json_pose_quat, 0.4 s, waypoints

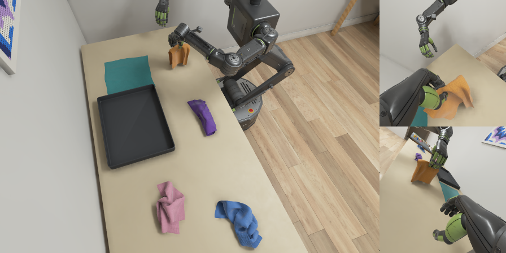R 483 -292 886, 12 24 -96, 49 83 26, 49, tips 15 15 125, 21 79 126, 4 79 125, -13 79 122, -28 81 109. L 479 8 918, 0 -6 -100, -1 100 -6, 1, tips 16 -44 121, 21 -60 125, 4 -60 124, -12 -56 122, -28 -58 109. Base. Camera 789 1081 1835, -17 -49 -85, -95 33 0
{"right": {"position": [0.483, -0.292, 0.886], "rotation": [0.026, 0.259, 0.957, 0.131], "gripper": 0.049, "thumb": [0.015, 0.015, 0.125], "index": [0.021, 0.079, 0.126], "middle": [0.004, 0.079, 0.125], "ring": [-0.013, 0.079, 0.122], "little": [-0.028, 0.081, 0.109]}, "left": {"position": [0.479, 0.008, 0.918], "rotation": [0.002, 0.005, -1.000, 0.029], "gripper": 0.001, "thumb": [0.016, -0.044, 0.121], "index": [0.021, -0.060, 0.125], "middle": [0.004, -0.060, 0.124], "ring": [-0.012, -0.056, 0.122], "little": [-0.028, -0.058, 0.109]}, "base": [0.000, 0.000, 0.000]}

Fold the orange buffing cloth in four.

{"right": {"position": [0.484, -0.293, 0.886], "rotation": [0.027, 0.262, 0.956, 0.127], "gripper": 0.048, "thumb": [0.015, 0.014, 0.125], "middle": [0.004, 0.078, 0.125], "ring": [-0.013, 0.080, 0.122], "little": [-0.028, 0.080, 0.109]}, "left": {"position": [0.479, -0.012, 0.907], "rotation": [0.000, 0.004, -1.000, 0.002], "gripper": 0.000, "thumb": [0.017, -0.054, 0.117], "index": [0.021, -0.051, 0.123], "middle": [0.004, -0.057, 0.123], "ring": [-0.012, -0.055, 0.122]}}
